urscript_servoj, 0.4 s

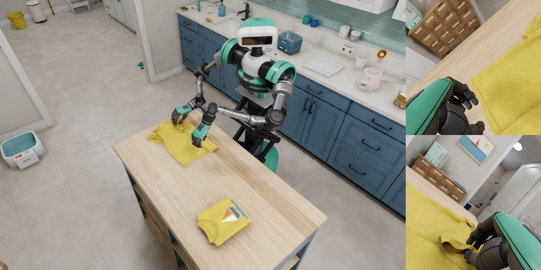R joints 36 43 -54 114 -18 -64 75, 570 -149 34, 57 -6 -82, 82 -7 57, 6, tips 15 35 124, 21 57 125, 4 56 126, -13 55 122, -28 59 109. L joints 75 36 -61 90 53 -84 43, 593 140 110, -14 -1 -99, -99 4 14, 30, tips 15 -24 124, 21 -69 125, 4 -70 125, -13 -70 122, -28 -72 109. Torso joints 260. Base. Camera 1206 1036 1200, -42 -59 -69, -79 61 -5
servoj([0.6236, 0.7572, -0.9500, 1.9969, -0.3218, -1.1192, 1.3020]) # right
rq_move(238) # right
set_thumb([0.015, 0.035, 0.124]) # right
set_index([0.021, 0.057, 0.125]) # right
set_middle([0.004, 0.056, 0.126]) # right
set_ring([-0.013, 0.055, 0.122]) # right
set_little([-0.028, 0.059, 0.109]) # right
servoj([1.3012, 0.6345, -1.0606, 1.5699, 0.9193, -1.4638, 0.7527]) # left
rq_move(175) # left
set_thumb([0.015, -0.024, 0.124]) # left
set_index([0.021, -0.069, 0.125]) # left
set_middle([0.004, -0.070, 0.125]) # left
set_ring([-0.013, -0.070, 0.122]) # left
set_little([-0.028, -0.072, 0.109]) # left
set_torso([0.260])
set_base([0.000, 0.000, 0.0000])

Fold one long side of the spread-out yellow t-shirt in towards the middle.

servoj([0.6238, 0.7564, -0.9502, 1.9958, -0.3221, -1.1187, 1.3020]) # right
rq_move(255) # right
set_thumb([0.015, 0.041, 0.124]) # right
set_index([0.021, 0.048, 0.125]) # right
set_middle([0.004, 0.046, 0.125]) # right
set_ring([-0.013, 0.047, 0.122]) # right
set_little([-0.028, 0.051, 0.109]) # right
set_base([0.000, 0.000, -0.0001])
